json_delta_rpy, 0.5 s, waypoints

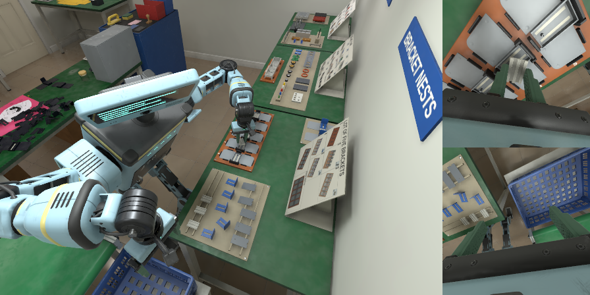R 469 -312 311, 0 0 -100, 0 -100 0, 110. L 335 373 57, -7 1 -100, -73 -69 4, 28. Base. Camera 729 -397 923, -39 56 -73, 84 54 -3

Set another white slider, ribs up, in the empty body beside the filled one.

{"right": {"position": {"x": -0.1, "y": 0.1, "z": 0.1}}, "left": {"position": {"x": -11.6, "y": 111.2, "z": 0.0}, "rotation": {"roll": -1.1, "pitch": 1.6, "yaw": -21.1}, "grip": 0.23}, "base": {"forward": 0.1, "left": 0.0, "turn_left": 0.0}}
